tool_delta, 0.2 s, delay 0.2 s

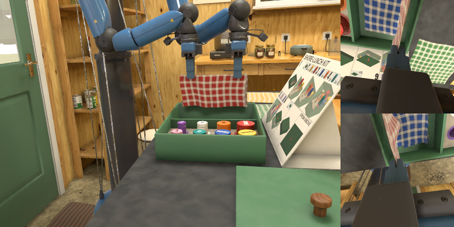R 71 156 1086, 1 100 0, -21 1 -98, 2. L 241 157 1053, -1 100 1, 21 0 98, 2. Base. Camera 357, -1 27 96, 100 5 0

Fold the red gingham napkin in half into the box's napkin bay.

R500500500500500500501 L500500499500500500501 B500500500
